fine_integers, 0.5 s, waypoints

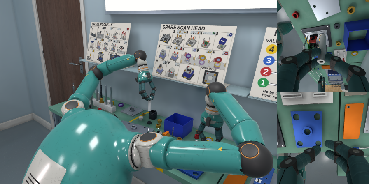R 354 -354 154, 1 0 -100, -1 -100 0, 7, tips 0 -13 146, 12 12 147, -12 12 147. L 448 22 238, -14 -42 -90, 97 -25 -3, 6, tips 0 12 145, 12 -11 146, -12 -12 147. Base. Camera -410 -595 651, 73 59 -34, 63 -77 0
35440,-35393,15361,-31409,201,-97,724,0,-1269,14559,1152,1161,14698,-1151,1170,14696,44776,2235,23765,22419,17430,-5452,613,0,1162,14547,1152,-1139,14641,-1152,-1183,14688,0,0,0

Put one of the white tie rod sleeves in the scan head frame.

35411,-35384,15378,-31397,201,-111,742,0,-1278,14557,1152,1109,14702,-1151,1219,14708,34483,-4873,22474,26302,11229,-7794,0,0,491,14254,1152,-736,14444,-1152,-656,14485,-14,13,-1
